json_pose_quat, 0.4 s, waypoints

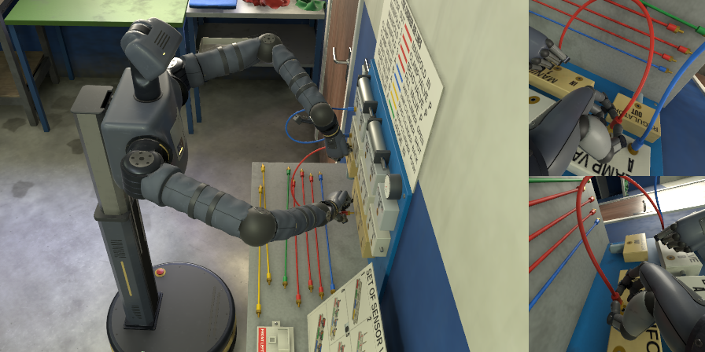R 647 -26 926, 65 16 -74, -5 98 17, 3, tips 18 34 107, 19 58 108, 6 46 63, -10 44 55, -22 42 51. L 640 183 1038, 55 68 -49, 0 59 81, 2, tips 18 -35 106, 19 -59 108, 7 -45 62, -10 -43 55, -22 -42 51. Base. Camera 407 -1213 2197, -2 73 -68, 100 4 1
{"right": {"position": [0.647, -0.026, 0.926], "rotation": [0.348, 0.005, 0.933, 0.089], "gripper": 0.003, "thumb": [0.018, 0.034, 0.107], "index": [0.019, 0.058, 0.108], "middle": [0.006, 0.046, 0.063], "ring": [-0.010, 0.044, 0.055], "little": [-0.022, 0.042, 0.051]}, "left": {"position": [0.640, 0.183, 1.038], "rotation": [0.255, 0.130, 0.854, 0.435], "gripper": 0.002, "thumb": [0.018, -0.035, 0.106], "index": [0.019, -0.059, 0.108], "middle": [0.007, -0.045, 0.062], "ring": [-0.010, -0.043, 0.055], "little": [-0.022, -0.042, 0.051]}, "base": [0.000, 0.000, 0.000]}

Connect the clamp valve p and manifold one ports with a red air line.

{"right": {"position": [0.655, -0.026, 0.927], "gripper": 0.000, "thumb": [0.019, 0.044, 0.102], "index": [0.020, 0.048, 0.102], "little": [-0.021, 0.042, 0.051]}, "left": {"position": [0.648, 0.182, 1.040], "rotation": [0.256, 0.130, 0.854, 0.435], "gripper": 0.000, "thumb": [0.019, -0.044, 0.102], "index": [0.020, -0.049, 0.102], "ring": [-0.011, -0.043, 0.056]}}
